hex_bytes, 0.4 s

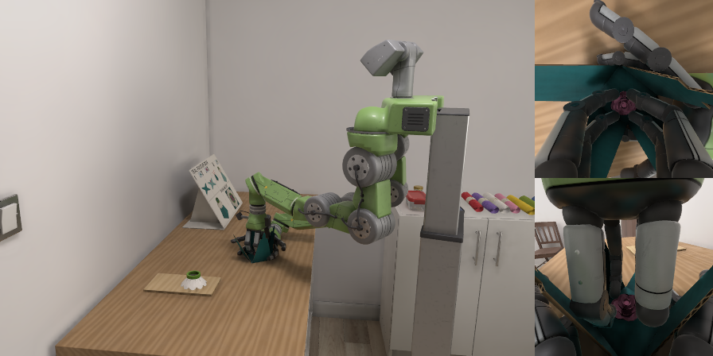R -38 623 1510, -39 13 -91, -92 0 39, 126, tips 18 -100 127, 18 102 130, -18 69 146, -18 -49 147. L -33 628 1529, 0 100 0, 49 0 87, 8, tips 19 10 145, 18 -14 146, -18 -14 146, -18 15 147. Base. Camera 657, 0 22 97, 100 0 0

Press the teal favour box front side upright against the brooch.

80782580C8008008000008008008008008008008008008008007D27F6800800800800800800FFF800800800800800800800800800800800800800800800
